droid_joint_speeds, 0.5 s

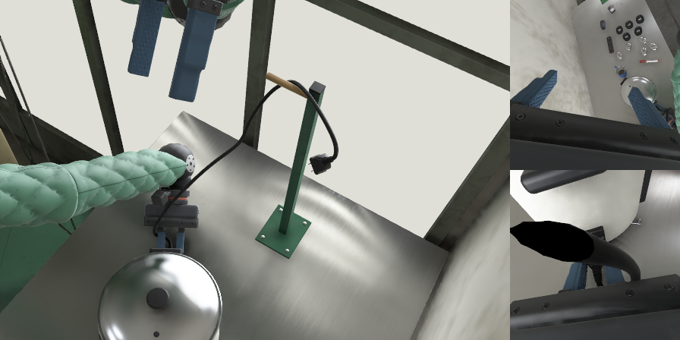R joints 94 -3 -129 91 -119 102 151, 757 76 894, 56 -66 -51, -77 -64 0, 25. L joints 93 11 -30 73 79 -104 120, 882 3 1620, 27 -65 -71, -80 26 -54, 110. Torso joints 755. Camera 1161 -228 2006, -32 45 -83, 76 65 7

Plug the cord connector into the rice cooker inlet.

[0.01, 0.03, -0.03, -0.02, -0.01, -0.05, -0.02, 0.99, 0.00, -0.01, -0.01, -0.01, -0.01, 0.01, -0.01, 0.00, 0.004]
